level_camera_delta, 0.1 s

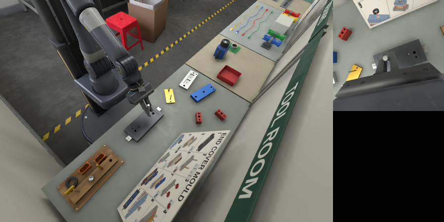R -26 616 378, 40 83 -38, -69 -1 -73, 11. Base. Camera 721, 8 85 52, 100 -9 0

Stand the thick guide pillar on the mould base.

R519507527500491499489 B500500500
